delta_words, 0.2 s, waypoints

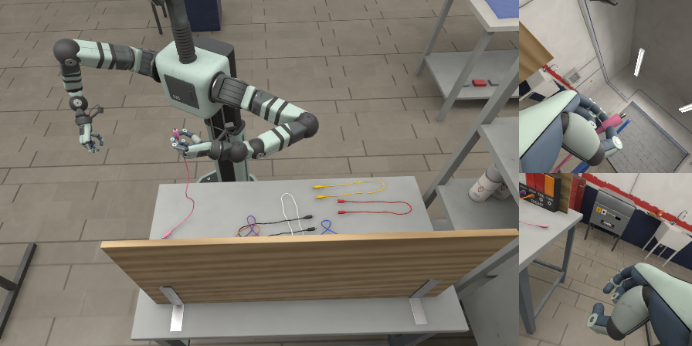R -717 1092 940, 41 91 -10, -24 0 -97, 10, tips 14 24 91, 15 55 92, 5 37 63, -9 34 56. L -279 745 691, -81 -32 49, 46 17 87, 2, tips 16 -28 90, 15 -48 92, 5 -38 52, -8 -37 47. Base. Camera 1247, -2 81 59, 100 3 0

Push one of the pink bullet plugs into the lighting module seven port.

R left 1 down 1 near 1 tipaway 0 open 1t500499500i500500500m500500501r500500500 L right 39 down 47 away 15 tipaway 5 cw 3 tipright 9 close 2t502482491i504517489m500500500r500500500 B500500500
